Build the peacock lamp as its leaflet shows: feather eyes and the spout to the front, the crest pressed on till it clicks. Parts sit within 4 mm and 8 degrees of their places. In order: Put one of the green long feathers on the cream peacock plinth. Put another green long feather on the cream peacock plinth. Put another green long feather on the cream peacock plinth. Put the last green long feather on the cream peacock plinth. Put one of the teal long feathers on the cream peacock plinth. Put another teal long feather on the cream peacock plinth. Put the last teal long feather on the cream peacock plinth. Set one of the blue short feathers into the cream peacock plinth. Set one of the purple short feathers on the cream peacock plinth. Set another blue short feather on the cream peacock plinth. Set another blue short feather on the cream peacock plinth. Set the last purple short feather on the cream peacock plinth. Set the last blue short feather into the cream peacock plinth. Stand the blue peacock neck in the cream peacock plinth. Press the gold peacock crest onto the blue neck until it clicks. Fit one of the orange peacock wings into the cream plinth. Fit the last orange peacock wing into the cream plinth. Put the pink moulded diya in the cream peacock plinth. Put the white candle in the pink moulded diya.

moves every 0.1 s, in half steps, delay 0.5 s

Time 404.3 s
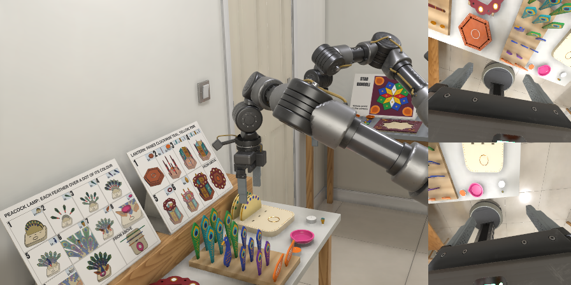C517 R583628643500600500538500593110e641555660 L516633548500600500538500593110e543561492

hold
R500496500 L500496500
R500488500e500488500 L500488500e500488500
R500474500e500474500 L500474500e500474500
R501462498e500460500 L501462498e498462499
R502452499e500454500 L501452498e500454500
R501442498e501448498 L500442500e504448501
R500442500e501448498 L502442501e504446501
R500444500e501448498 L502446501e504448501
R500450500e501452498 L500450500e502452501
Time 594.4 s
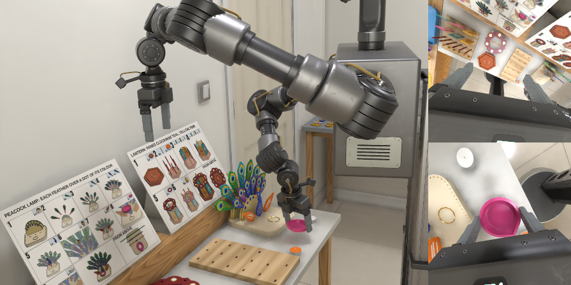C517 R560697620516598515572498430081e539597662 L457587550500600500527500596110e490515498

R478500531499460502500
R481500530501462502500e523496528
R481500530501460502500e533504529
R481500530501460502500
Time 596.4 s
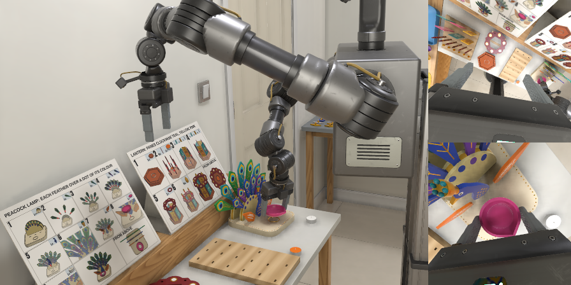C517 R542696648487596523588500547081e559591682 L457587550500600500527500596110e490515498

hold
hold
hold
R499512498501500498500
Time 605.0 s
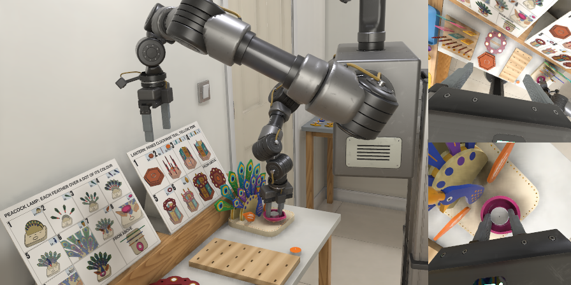C517 R543699648492597525595500532042e560596681 L457587550500600500527500596110e490515498

hold
R502474492
R511446484500500500529
R526424474e470462497
R546422470e450452487
R557426469e431446473
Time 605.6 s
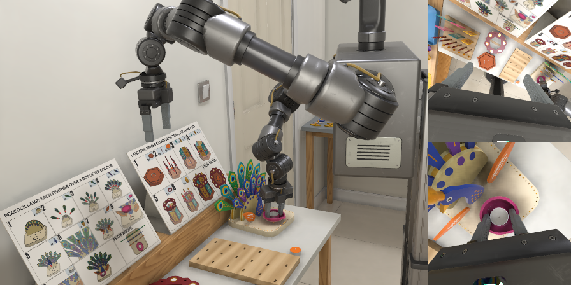C517 R543699648492597525595500532041e560596681 L457587550500600500527500596110e490515498

R560434472e417446457
R548450479501500498500e426456453
R536462485e443470460
R519480493e470488474
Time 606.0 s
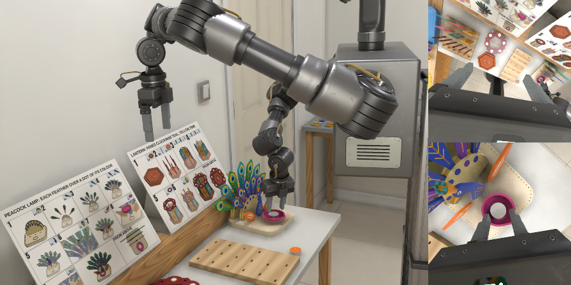C517 R546689644491597524595500532050e555590680 L457587550500600500527500596110e490515498

R509492498e487496488
hold
hold
hold
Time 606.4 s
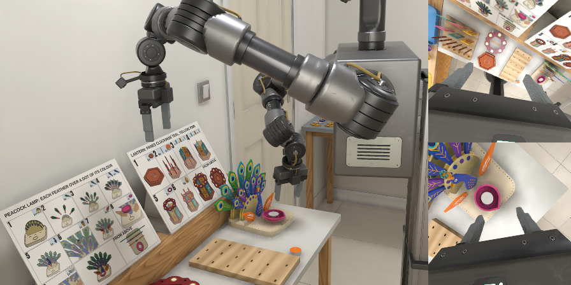C517 R556677639491597524594501533070e542581672 L457587550500600500527500596110e490515498

hold
hold
R501500498
hold
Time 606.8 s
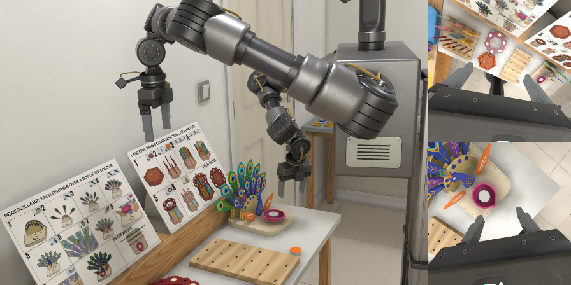C517 R558676639492597524595500533070e540581671 L457587550500600500527500596110e490515498

R501500498
hold
hold
hold
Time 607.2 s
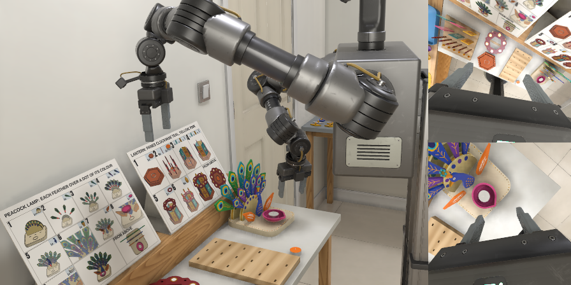C517 R557676639492597524595500533070e540581671 L457587550500600500527500596110e490515498

hold
hold
hold
hold
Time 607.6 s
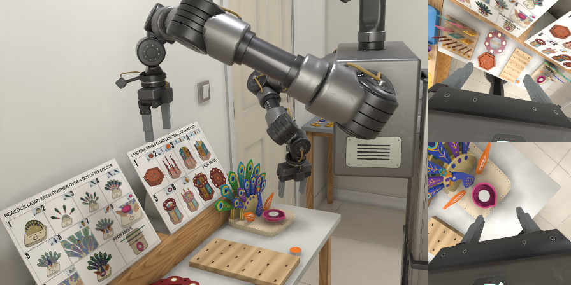C517 R557676639492597524595500533070e540581671 L457587550500600500527500596110e490515498

hold
hold
hold
hold
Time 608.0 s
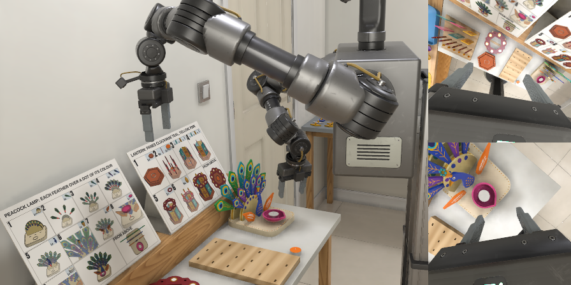C517 R558676639492597524595500533070e540581671 L457587550500600500527500596110e490515498

hold
hold
hold
hold
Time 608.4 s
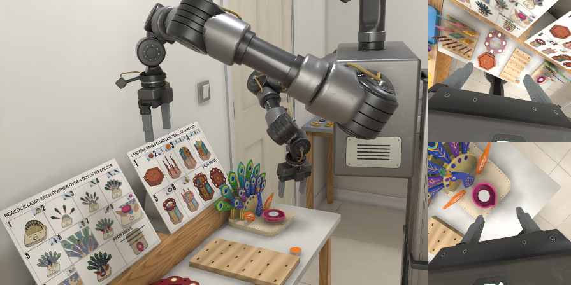C517 R557676639492597524595500533070e540581671 L457587550500600500527500596110e490515498

done
